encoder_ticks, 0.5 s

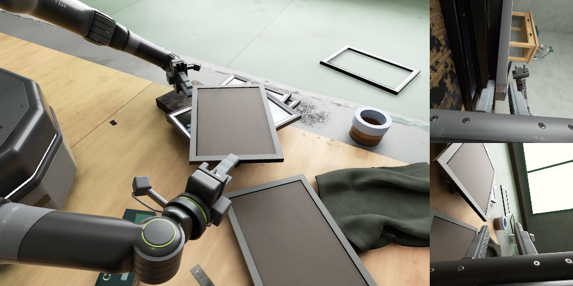R joints 61 -16 22 79 -61 4, 628 234 237, 2 97 -24, 15 23 96, 40. L joints -11 50 34 -18 94 -38, 315 578 111, 79 -61 0, 0 0 100, 22. Torso joints 13. Camera 771 -75 647, -34 62 -70, 88 48 0
2745,1868,2295,2946,1356,2095,40,1925,2622,2437,1848,3114,1611,22,13

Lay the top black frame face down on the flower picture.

2746,1868,2293,2947,1356,2094,40,1682,2730,2773,2035,2958,1587,50,13
